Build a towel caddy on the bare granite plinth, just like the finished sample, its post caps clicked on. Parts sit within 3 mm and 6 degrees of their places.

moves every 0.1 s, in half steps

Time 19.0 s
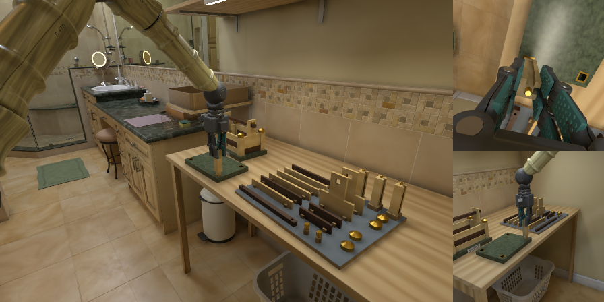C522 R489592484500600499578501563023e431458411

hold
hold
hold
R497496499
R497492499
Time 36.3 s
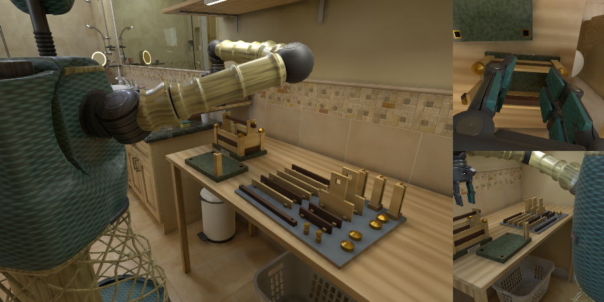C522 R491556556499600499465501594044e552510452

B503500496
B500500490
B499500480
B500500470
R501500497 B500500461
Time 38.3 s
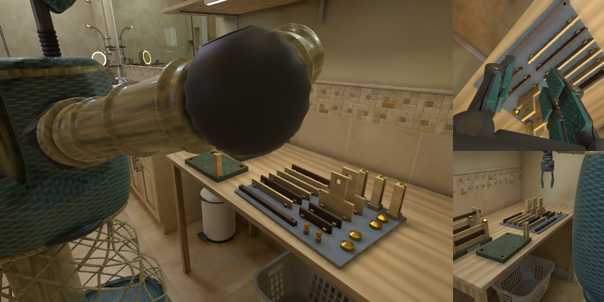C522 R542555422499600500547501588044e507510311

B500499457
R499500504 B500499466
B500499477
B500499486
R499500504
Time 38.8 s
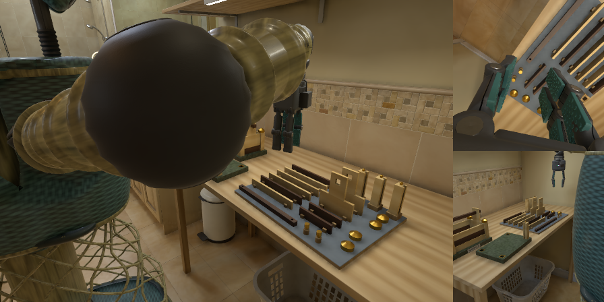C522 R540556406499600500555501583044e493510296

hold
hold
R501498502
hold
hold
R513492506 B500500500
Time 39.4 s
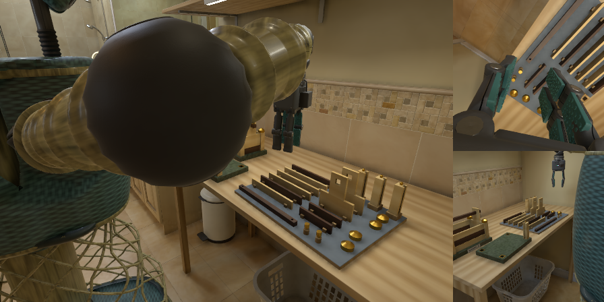C522 R541556407499600500555501583044e493510297

R528486514500502500500
R552494525500508500500
R576506534500514500500
R591516540499518498500e546492559
R598524542499518498500e550500564
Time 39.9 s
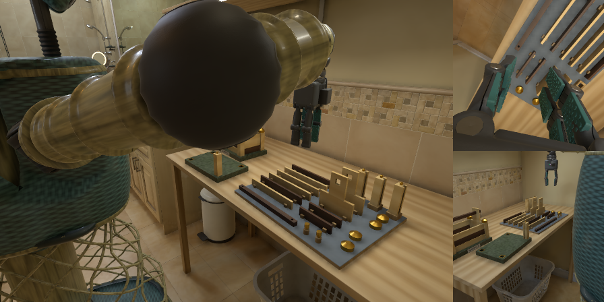C522 R556555414499600500563501578044e501506307

R600530543499518498500e549500568
R600532543499518498500e546498571
R598534544499518498500e544500572
R598536544499518496500e545508574
R598538542499518496500e544512576
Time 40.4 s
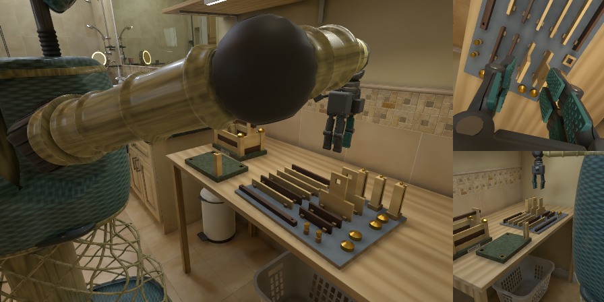C522 R583564425498600499575502567044e514507327

R596542543499518498500e540516577
R591544540501518497500e537518576
R583544536501516496500e534522573
R568544528499510496500e529526562
R551542521
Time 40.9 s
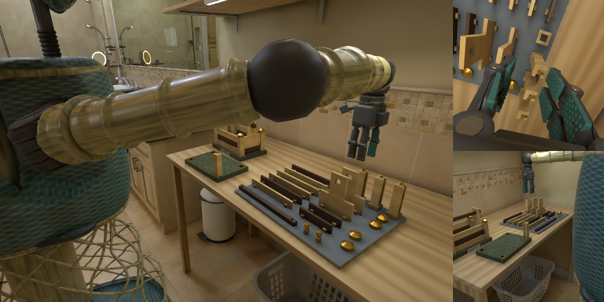C522 R605575434498600499583502556044e524512347

R527534512
R510528505
R500514500
R498504501
hold
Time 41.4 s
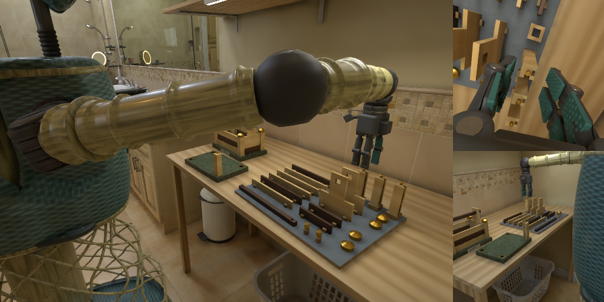C522 R610583436499600499583501555044e526515351

hold
R498510501
R498522501
R498534501502502499500
R500536500
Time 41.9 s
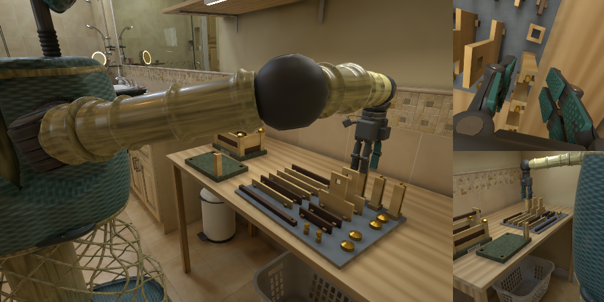C522 R610588436500600499584500555044e526516350

R500536500500500500500e504522499
R499532503
R499528503
R498520501
R500512500
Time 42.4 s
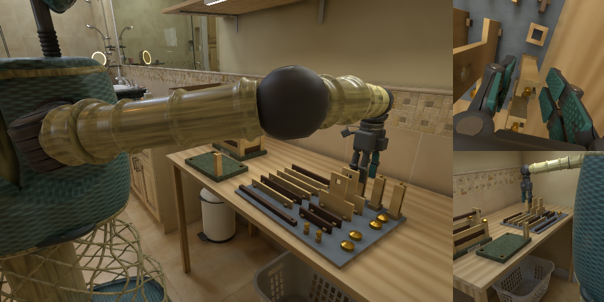C522 R610596436500600499584501555044e527520350

R500504500
hold
hold
R498498501500500500460
R498498501500500500460
R500498500500500500462
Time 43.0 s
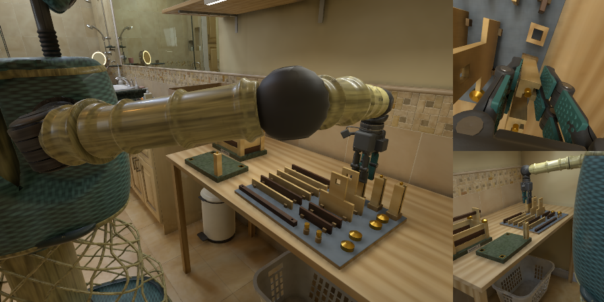C522 R610596436500600499584501555023e527520350

hold
R498496501
R498484501
R499468503
R492454509e498486501
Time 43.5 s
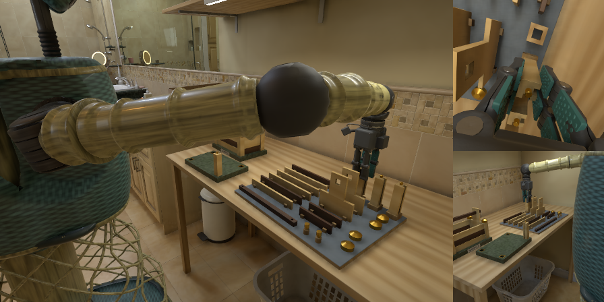C522 R610592436500600499584501555023e527519350

R482446516500502500500
R462442531500508500500
R444440548500514500500
R429442559500520500500e494466506
R425446562501524502500
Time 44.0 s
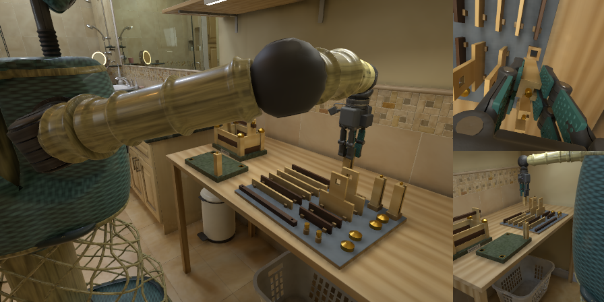C522 R598577446501600499589500546023e525510350

R425452562501526502500
R424456565501526502500e494464521
R421458568501528502500e495466523
R422462565501528502500e496468527
R422462565501528502500e495466531
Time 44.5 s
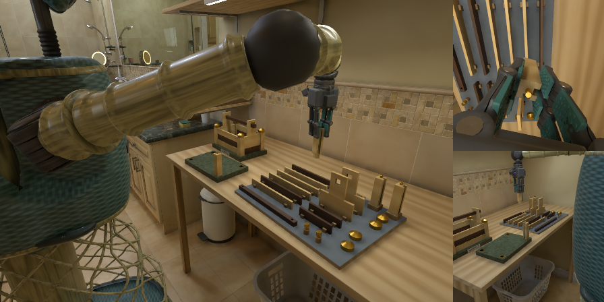C522 R578565463500600500597500522023e523500356

R420466566501528502500e495464535
R419464568500528500500e493462538
R417466569500528500500e495466542
R421470568501528502500e493466544
R421472568501528502500e490464547
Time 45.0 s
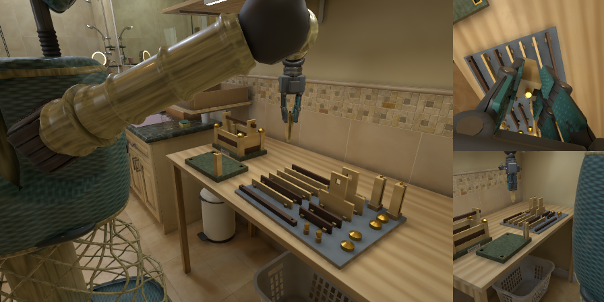C522 R556557482500600500600500496023e521490366

R419472568501528502500e489464550
R417472569500530500500e488464552
R418476566500530500500e486464555
R419480568500528500500e485464557
R417482569501528502500e482464562
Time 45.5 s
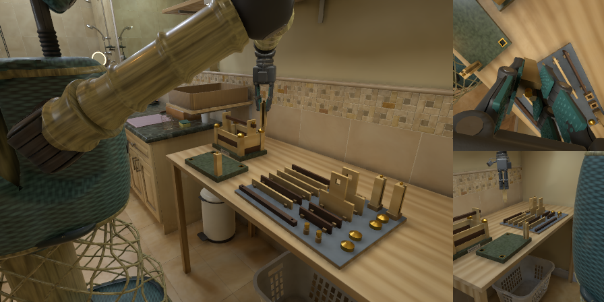C522 R537550498500600500596500471023e518480381

R419482568501530502500e480466563
R417484569500530500500e477466566
R417488569500530500500e475468567
R418492571500530500500e472468570
R418496571501528502500e470472571
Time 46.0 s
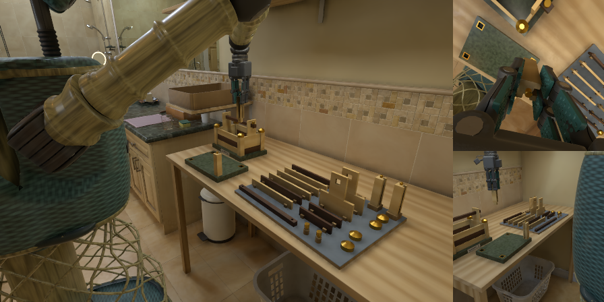C522 R514547517500600499584499446023e511471400

R418500571503528501500e467474572
R419506568502530499500e467478572
R418518566500528500500e466482576
R420530566500524500500e468490578
R429546561500516500500e475504573
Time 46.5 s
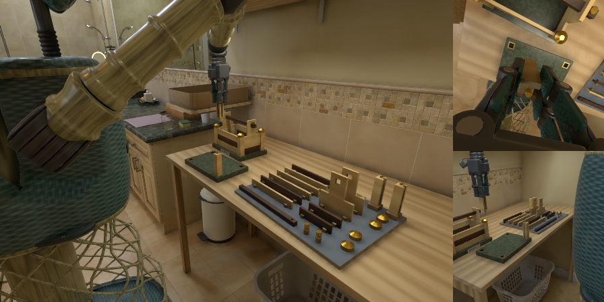C522 R490550538500600499565499424023e502465421

R441564551501508502500e486516566
R461584534e498528551
R480596517e508534537
R493602504502500499500e516540529
R498600501e516538524
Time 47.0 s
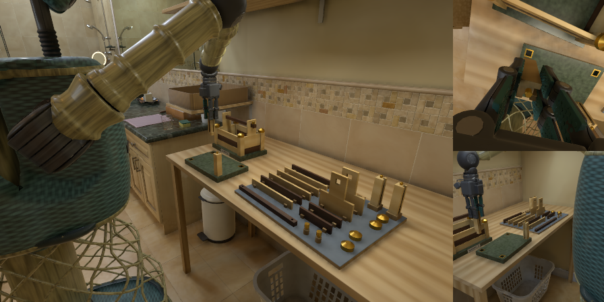C522 R481573546500600499562499422023e501473435

R499586498e513534521
R502568499e509528516
R499548498
R499532498
R500514500
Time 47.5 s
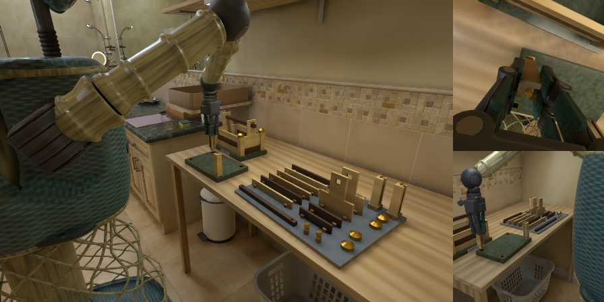C522 R481590546500600500562500422023e504480440

hold
hold
hold
R499502498
R499506498
R499510498
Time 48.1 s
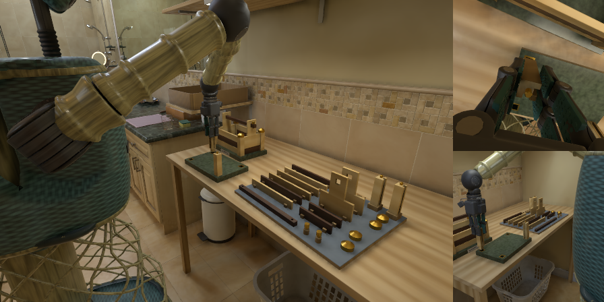C522 R481591546500600500562500422023e504480440

R499512498
R500512500
R500510500
R500510500
R500510500
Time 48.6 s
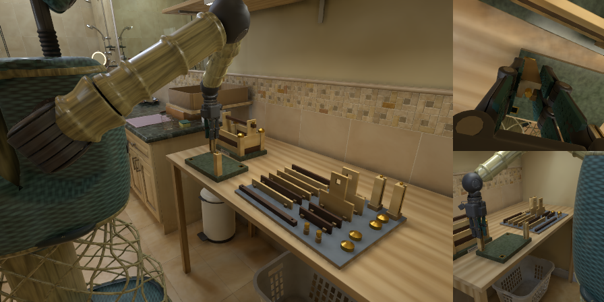C522 R481594546500600500562499422023e504481441

R500510500e507512502
R500510500
R500510500
hold
hold
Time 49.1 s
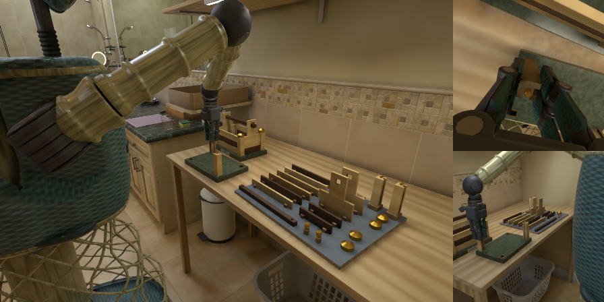C522 R481597546500600500562499422023e505483441

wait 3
R500502500
hold
hold
R503502501500500500521
hold
R500502500
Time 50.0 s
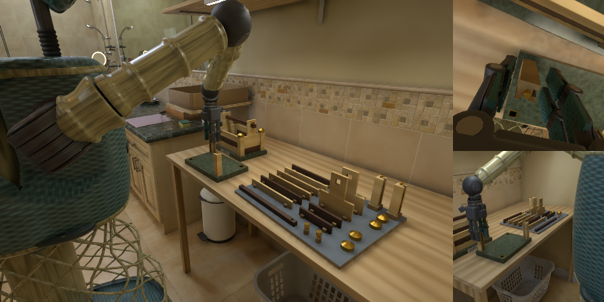C522 R481597546500600499562500422044e505483441

hold
R498494501
R500482500
R500466500
R500454500
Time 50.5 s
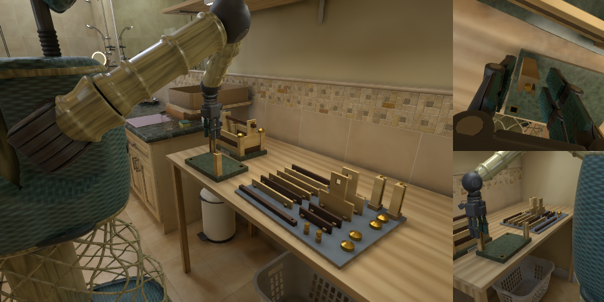C522 R481593546500600500562500422044e504481440

R501446497e498480482
R508436493e501478470
R520426483e502472460
R541426464e508470441
R557434448e516474426
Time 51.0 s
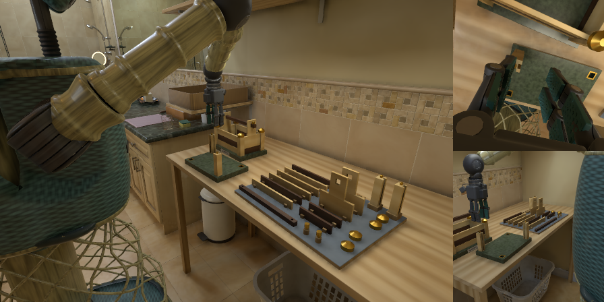C522 R485576542500600500562500422044e504474430

R572448437e520482418
R577462433500502500500e523490417
R578472430e522496419
R582478429498502501500e520500420
R582484429e519506422
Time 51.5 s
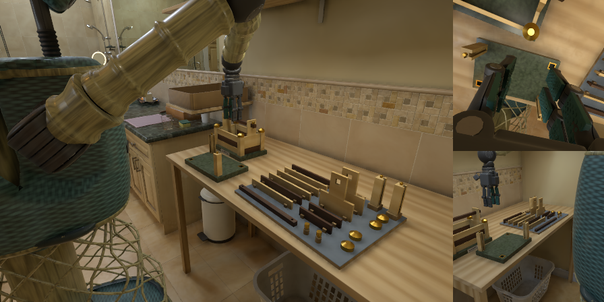C522 R509565521500600500561500421044e510471408

R583488427e519508422
R582492427500502500500e516508426
R582494429e513510429
R582498429499502498500e512514433
R582500429e513516435
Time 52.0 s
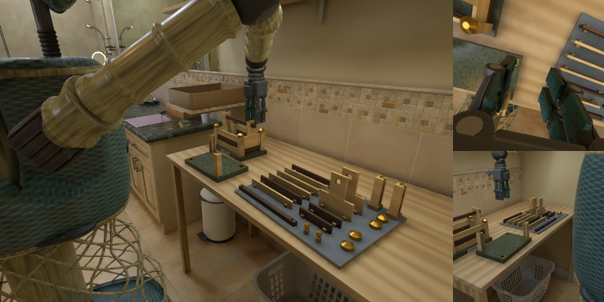C522 R529563503500600500560500420044e514474387

R582500427498502501500e511518436
R583502427498502501500e508518441
R583506427499502498500e507520443
R582506429499502498500e506520446
R582508427e507522449
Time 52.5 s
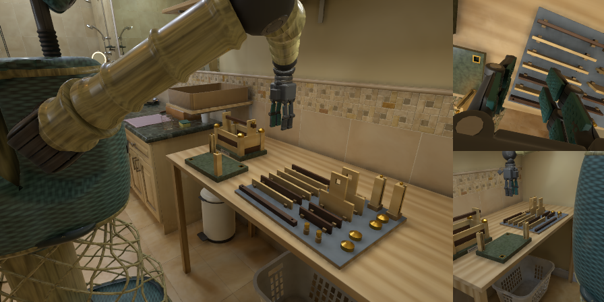C522 R554565481499600500559500419044e517480371

R584508429500502500500e505522452
R584510429e505524456
R582512429499502498500e504524461
R582512429499504498500e505526463
R582512427e506526467
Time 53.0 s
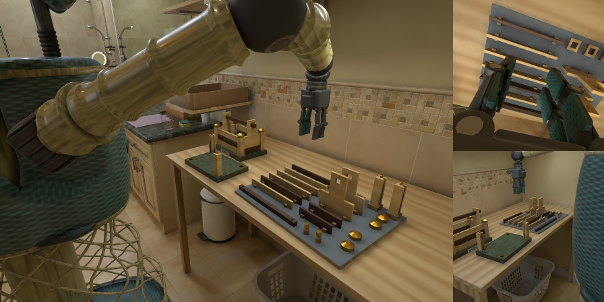C522 R576568461499600500557501418044e518487359

R582514427e505526471
R582516429e507526477
R580518430497502499500e508530480
R582518429
R582522429499502498500
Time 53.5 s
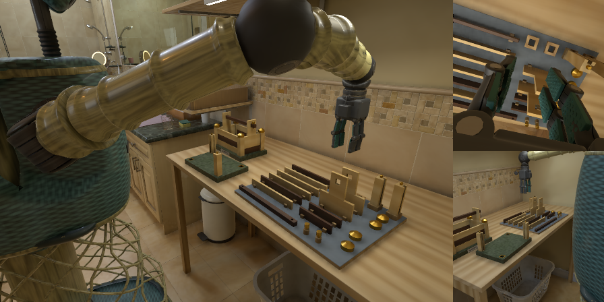C522 R599572441499600499556500417044e520495352

R581522432
R572524437499502498500e511532494
R566524443e512534498
R551524456e511528501
R536522469
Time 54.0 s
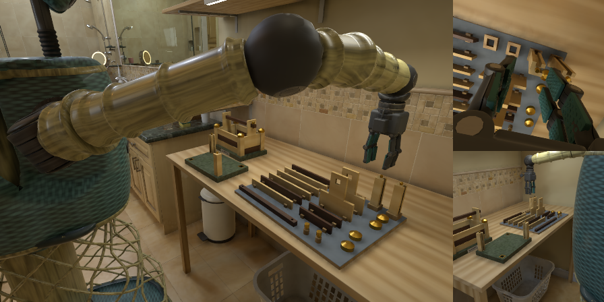C522 R616579426499600500555500417044e523503351

R518522486
R505520496
R500512500
hold
R499498503
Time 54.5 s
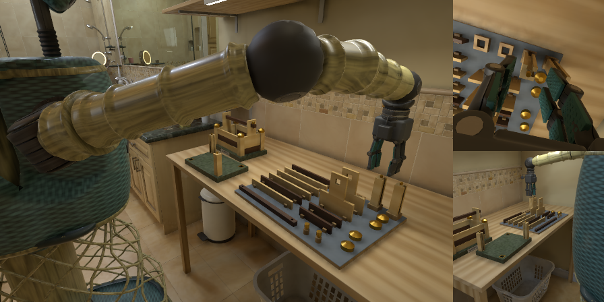C522 R618583424500600499555500417044e524505352

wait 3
R498498501
hold
hold
R499500503
R498510501
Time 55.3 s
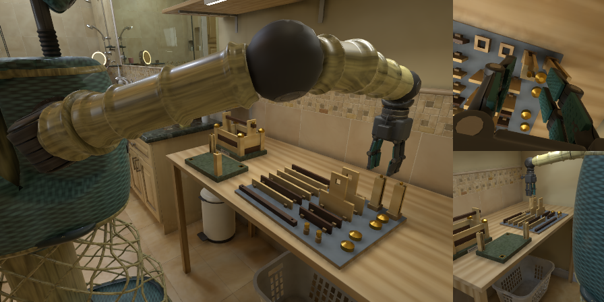C522 R617583425500600499555500417044e524505352

R499522498
R499530498
R500534500
R499536503
R499534503e506520500
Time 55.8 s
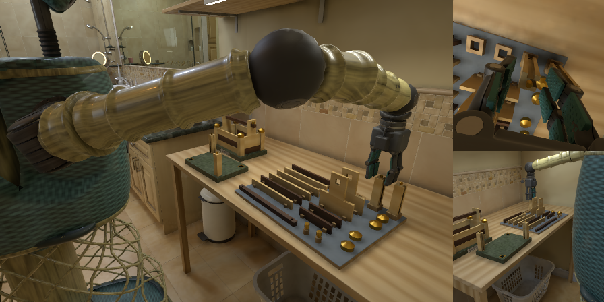C522 R617591425500600499555500417044e525508352

R498528501e506520498
R500520500
R498510501
hold
hold
R500500500
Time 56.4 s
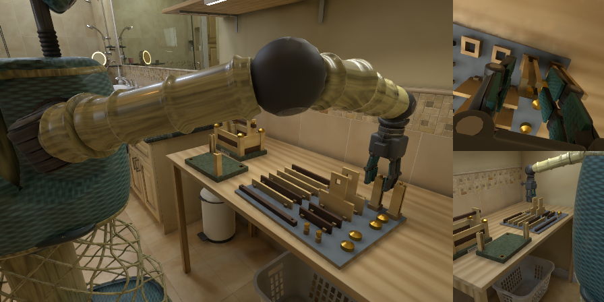C522 R617596425500600499555500417044e525510352

hold
hold
R499498503500500500460
R498498501500500500460
R498498501500500500460
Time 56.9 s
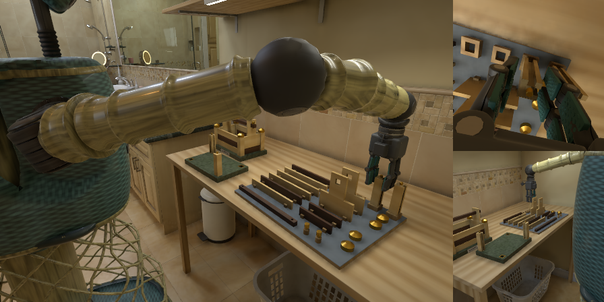C522 R617596425500600499555500417028e525511352

R500498500500500500472
hold
hold
R498490501
R498474501
